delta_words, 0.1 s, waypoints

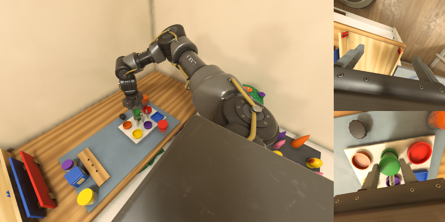R -185 569 516, 0 100 0, 59 0 81, 46. L -508 376 -300, 0 100 0, -58 0 -81, 110. Base. Head -54 48. Camera 1457, 0 74 67, 100 0 0

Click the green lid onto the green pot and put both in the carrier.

R right 0 tipaway 0 open 10 L left 1 down 1 B500500500 E504500
